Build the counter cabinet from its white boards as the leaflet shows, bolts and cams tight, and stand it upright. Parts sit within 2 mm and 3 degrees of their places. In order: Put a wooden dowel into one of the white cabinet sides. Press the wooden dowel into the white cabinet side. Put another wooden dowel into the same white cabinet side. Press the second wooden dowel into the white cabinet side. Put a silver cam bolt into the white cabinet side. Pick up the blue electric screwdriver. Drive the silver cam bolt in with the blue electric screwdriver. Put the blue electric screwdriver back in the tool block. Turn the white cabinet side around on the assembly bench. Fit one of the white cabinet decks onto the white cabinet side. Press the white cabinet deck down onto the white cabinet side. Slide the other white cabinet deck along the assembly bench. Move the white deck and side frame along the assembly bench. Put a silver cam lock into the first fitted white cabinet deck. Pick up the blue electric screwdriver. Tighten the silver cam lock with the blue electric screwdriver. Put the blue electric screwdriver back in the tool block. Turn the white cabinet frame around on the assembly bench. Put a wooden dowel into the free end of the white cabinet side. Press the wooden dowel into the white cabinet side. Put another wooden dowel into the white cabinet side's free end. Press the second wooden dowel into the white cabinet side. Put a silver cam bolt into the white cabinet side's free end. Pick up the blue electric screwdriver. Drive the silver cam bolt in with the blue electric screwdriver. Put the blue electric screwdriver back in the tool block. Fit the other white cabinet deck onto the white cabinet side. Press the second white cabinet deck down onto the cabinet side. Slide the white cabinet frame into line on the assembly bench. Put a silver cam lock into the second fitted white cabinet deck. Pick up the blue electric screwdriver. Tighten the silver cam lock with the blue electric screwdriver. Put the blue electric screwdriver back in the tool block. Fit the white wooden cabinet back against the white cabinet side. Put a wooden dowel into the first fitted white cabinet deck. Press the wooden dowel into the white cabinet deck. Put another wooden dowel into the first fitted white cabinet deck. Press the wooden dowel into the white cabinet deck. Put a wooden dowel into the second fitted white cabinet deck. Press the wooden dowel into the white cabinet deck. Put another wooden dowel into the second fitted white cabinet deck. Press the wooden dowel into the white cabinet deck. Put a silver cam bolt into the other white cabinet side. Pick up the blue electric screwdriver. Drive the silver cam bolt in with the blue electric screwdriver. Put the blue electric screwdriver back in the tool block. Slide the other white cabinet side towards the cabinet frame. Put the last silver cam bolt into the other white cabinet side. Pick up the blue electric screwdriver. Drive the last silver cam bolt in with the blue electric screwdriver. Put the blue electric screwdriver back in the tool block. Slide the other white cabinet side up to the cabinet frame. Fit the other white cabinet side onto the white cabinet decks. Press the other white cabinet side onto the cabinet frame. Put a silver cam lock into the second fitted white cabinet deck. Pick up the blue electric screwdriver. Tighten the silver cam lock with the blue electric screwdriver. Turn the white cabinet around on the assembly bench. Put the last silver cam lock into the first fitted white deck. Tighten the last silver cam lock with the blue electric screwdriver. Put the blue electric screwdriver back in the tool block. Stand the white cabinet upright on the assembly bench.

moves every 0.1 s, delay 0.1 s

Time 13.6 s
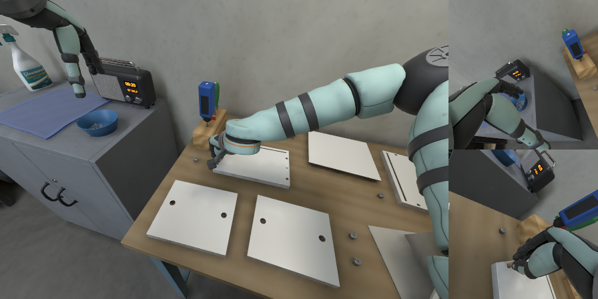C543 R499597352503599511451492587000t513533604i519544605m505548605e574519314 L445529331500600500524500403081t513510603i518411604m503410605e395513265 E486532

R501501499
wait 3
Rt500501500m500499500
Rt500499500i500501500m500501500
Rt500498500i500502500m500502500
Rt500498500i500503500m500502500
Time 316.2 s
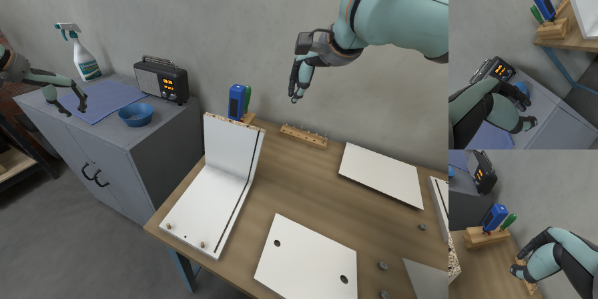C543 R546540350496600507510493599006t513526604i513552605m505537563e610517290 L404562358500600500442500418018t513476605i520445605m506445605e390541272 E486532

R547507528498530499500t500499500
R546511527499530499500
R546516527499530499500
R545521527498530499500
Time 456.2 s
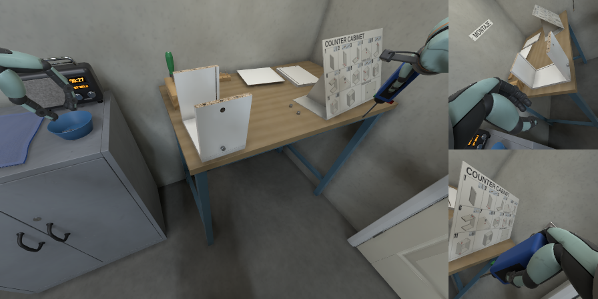C546 R616552369519590539559457568037t513515604i518564605m504564605e625528266 L433543324509599508455511412018t513476604i520446605m505446605e371528250 E496535

R474517481515490490500 L527519523504508497500
R473517481514490490500 L527520524504508497500
R471517480513490490500 L527520524504508497500
R469518479514489489500 L527520523504508497500
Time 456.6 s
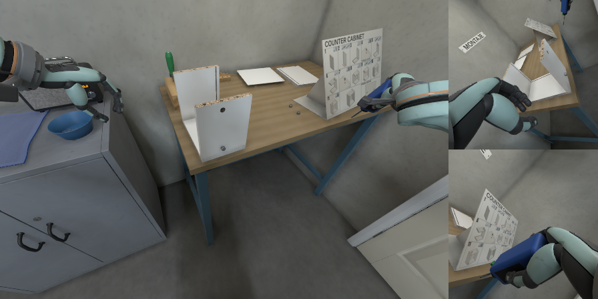C546 R604560362525575561540434564037t513514604i518564605m504564605e628530260 L446552335515598511445517419018t513476604i520446605m505446605e375536264 E496535

R467519477514488488500 L527520523504508498500
R463521475514488488500 L527520523504508498500
R460522473515487488500 L527521523504508497500
R457523472515486488500e497524518 L527521523504508497500
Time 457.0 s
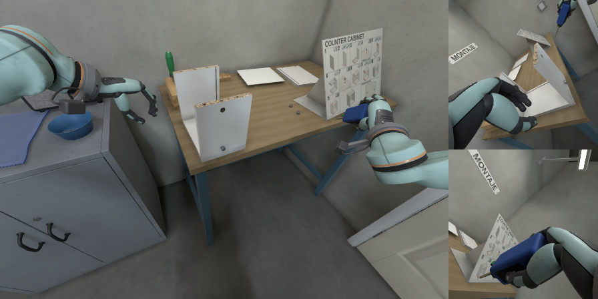C546 R589568352524555580516417553037t513514604i518564605m504564604e629537262 L458562345520597514436523427018t513476604i520446605m505446605e382546277 E496535

R455523471514486488500 L527521523504508497500
R454522471513486488500 L526521523504507497500
R455522471513486488500 L526521523504507498500
R455520471513486489500 L526521523504508498500
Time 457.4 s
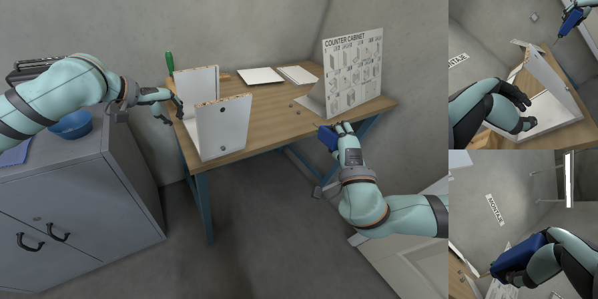C546 R569578340513534593491407535037t513514604i518564605m504564604e627551269 L470571356525595516429529436018t513476604i520446605m505446605e392556287 E496535

R454520471512486489500e485532522 L526522523503508497500
R453520472511485490500 L525522522503508497500
R453519473511484490500 L523522521504508497500
R453519473511484490500e478525522 L521520519504508497500
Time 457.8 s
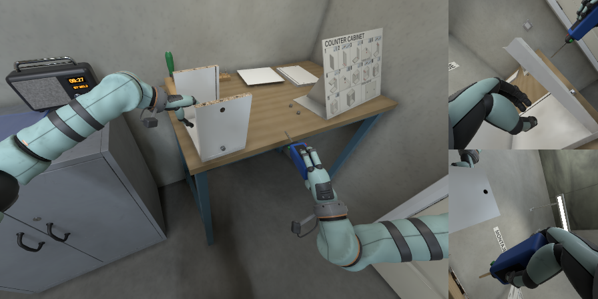C546 R548587328495516599471405515037t513514604i518564605m504564604e620564278 L482582366531594516422535447018t513476604i520446605m505446605e406565294 E496535

R453518473511484491500e474521525 L519519517504507498500
R452517474511482491500e472517525 L517519515504507498500
R454515476511481492500e471511524 L514517512503507498500
R465511484510483493500 L510514508503506498500
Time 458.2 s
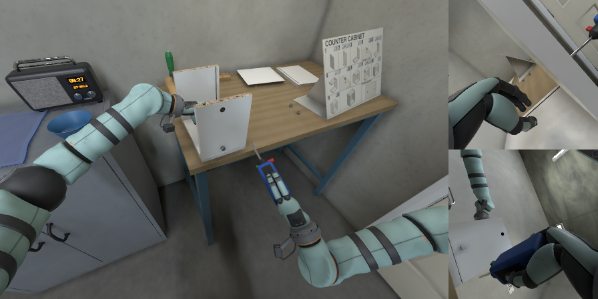C546 R527594316472502596459409490037t514514604i518564605m504564604e609572288 L491591374536592516418540459018t513476604i520446605m505446605e419571298 E496535

R478506492508486494500 L505509504503504498500
R489503497505492496500 L502505500
R496500499502497499500t499518496i500488498
L500498498500500500500
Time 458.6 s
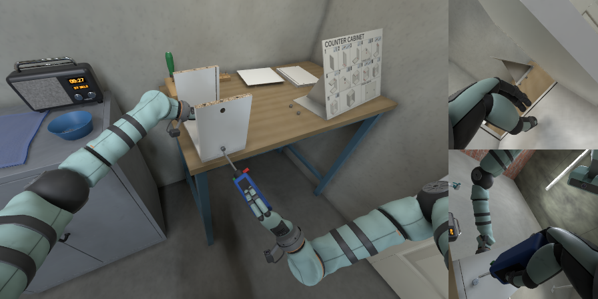C546 R519597313456496590457414475037t514514604i518564605m504564604e605572291 L493595376539590517417543464018t513476604i520446605m505446605e422573298 E496535

R500498500
hold
hold
hold
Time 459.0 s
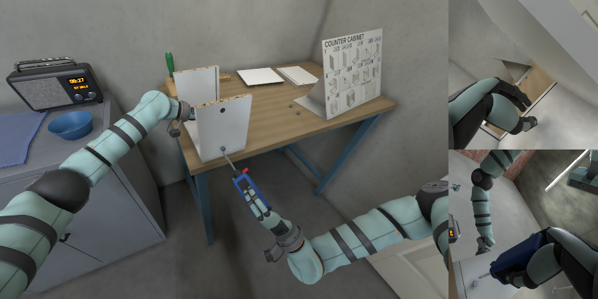C546 R519597313456496590457413475037t513514604i518563605m504564604e605572291 L493595376539591517417542464018t513476604i520446605m505446605e423573298 E496535

L498498498
R500497500
hold
hold
R499498499
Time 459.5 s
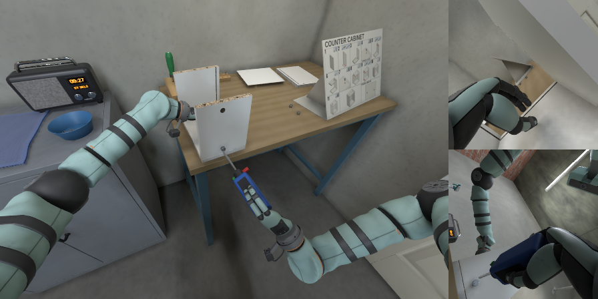C546 R519597313456496590457413475037t513514604i518563605m504564604e605572291 L493595376539591517417542464018t513476604i520446605m505446605e422573298 E496535

hold
L500503499
R500499499500501500500 L501511499
L501514499
R500499500499502499500 L500511499
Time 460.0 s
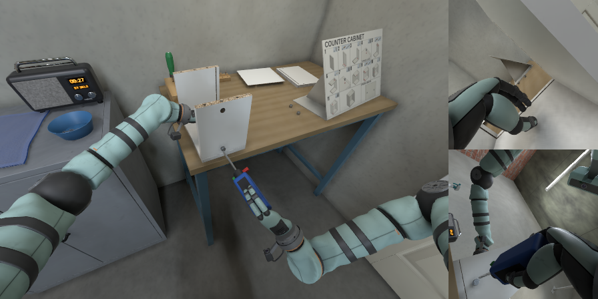C546 R519597313457496590457413475037t513514604i518563605m504564604e605572291 L493600376539591516417543464018t513476604i520446605m505446605e424575298 E496535

L500508498
R500499499500501500500t501518497m499493498 L500510498
R500500500500501500500 L500510499t500505501
Lt500507502
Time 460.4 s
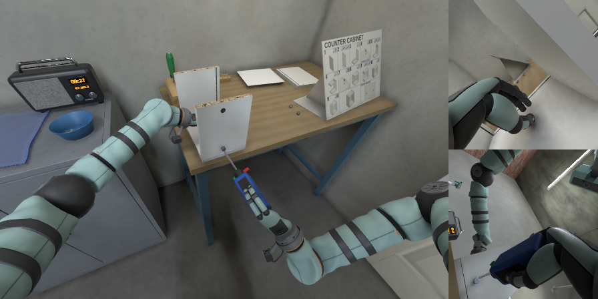C546 R519598314459497591455414477037t513514604i518563605m504564604e605573292 L493601377539590517417543464011t512469602i520446605m505446605e425576299 E496535

Lt501510503
Lt500512504
L503507500t500514504
Lt500515504
Lt500517504
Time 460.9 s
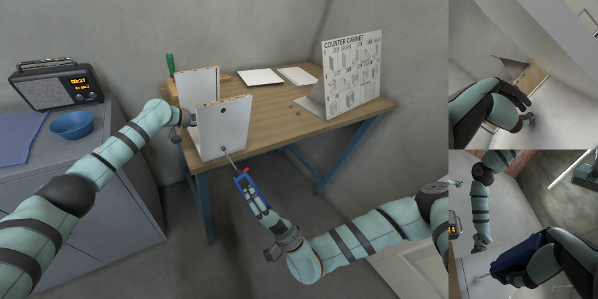C546 R519598314459497591455414477037t513514604i518563605m503564604e605573292 L493601377539590517417543464011t513469603i520446605m505446605e425576299 E496535

R502499501 Lt500518504
Lt500519504
Lt500520503
Lt500520503
Lt501521503
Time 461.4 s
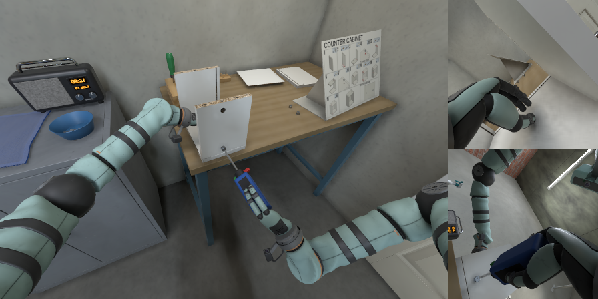C546 R519598315459497591455414477037t513514604i518563605m503564604e605573292 L493601377539590517417543464013t513471604i520446605m505446605e425576299 E496535

Lt501522503
R500499502 Lt501523502
R499499503 Lt501524502
R499499504 Lt501525502
R498498504 Lt501525502
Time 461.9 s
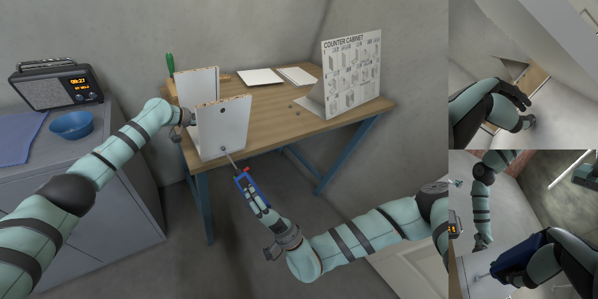C546 R519598316459497591455414477037t513514604i518563605m503564604e605573292 L493601377539590517417543464014t513472604i520446605m505446605e425576299 E496535

R498498503 Lt501526502
R498499503
R498499504 Lt501527502
R498498504 Lt501528502
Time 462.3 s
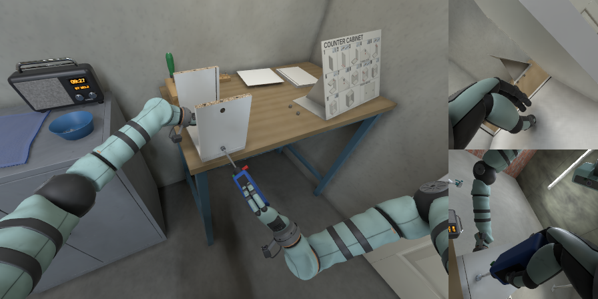C546 R518598317459497591455414477037t513514604i518563605m503564604e604573293 L493601377539590517417543464014t512473604i520446605m505446605e425576299 E496535

R498498505
R498499505 Lt502528501
R498499504 Lt502528501
R497498504
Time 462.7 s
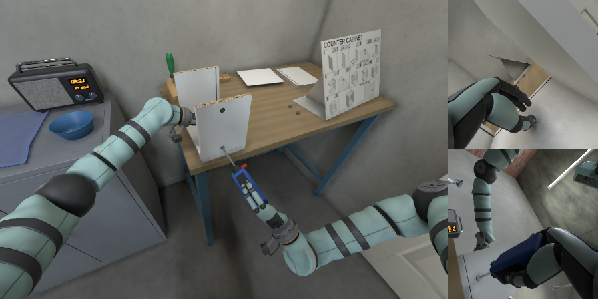C546 R518598319459497591455414477037t513514604i518563605m503564604e604573293 L493601377539590517417543464015t512474604i520446605m505446605e425576299 E496535

R497498504 Lt502528501
R497499506
R496499507 Lt503528501
R496498507 Lt504528501
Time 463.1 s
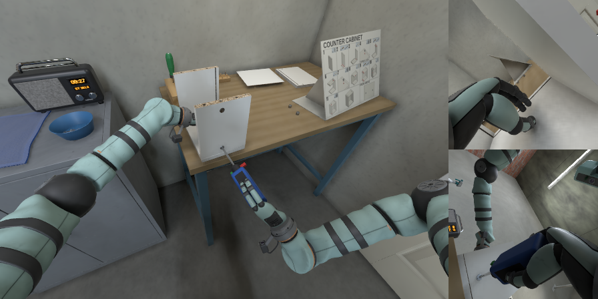C546 R517598319458497591456413477037t513514604i518563605m503564604e603573294 L493601378539590517417543464016t511474603i520446605m505446605e424576299 E496535

R496498508
R495499509 Lt506528502
Lt507527502
Lt509527502
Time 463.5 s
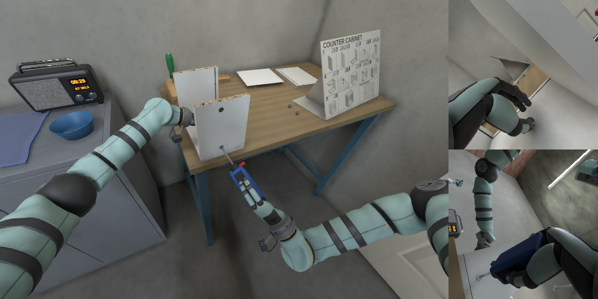C546 R516598320458497591455414477037t512514604i519563605m504564604e602573294 L493600378539590517417543464017t509475603i520446605m505446605e425576300 E496535

R497498507 Lt510527502
Re496499504 Lt511527502
Lt512526502
Rt502519496m500494499 Lt513526501
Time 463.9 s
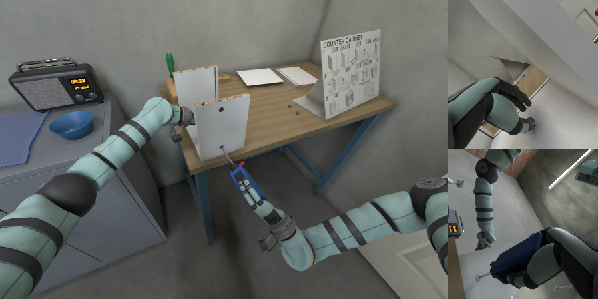C546 R516598320458497591455414477037t512514604i519563605m504565604e602572295 L493600378539590518417543464017t509475604i520446605m505446605e424576300 E496535

Lt514526501
Lt514526501
Lt515526501
R498498505 Lt515526502
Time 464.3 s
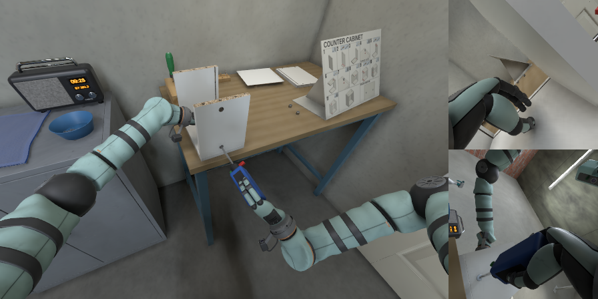C546 R516598320458498591455414477037t511515604i519563605m504565605e602572295 L493600378539590518417543464016t510475603i520446605m505446605e424576299 E496535

R500498500 Lt516526502
R503498494 Lt516526502
R505498488 Lt516526501
R506498486
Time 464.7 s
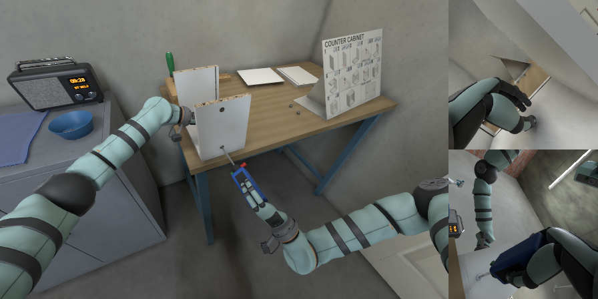C546 R518598317458498591455414477037t513514604i519564605m504564605e605572292 L493600377539590517417543464015t513473603i520446605m505446605e425576298 E496535

R504498491
hold
Lt512527501
Rt500518496 Lt509527501
